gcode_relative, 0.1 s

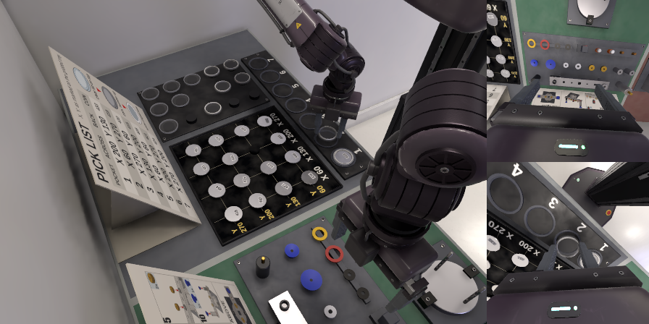R 176 -80 45, 0 0 -100, -71 71 0, 45. L 417 287 236, 0 0 -100, 0 100 0, 110. Base. Camera 658 396 742, -28 -55 -79, -88 47 -2

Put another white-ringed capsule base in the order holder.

T1 G91 G1 X0.0 Y0.0 Z0.0 A0.0 B0.0 C0.0 S39.2
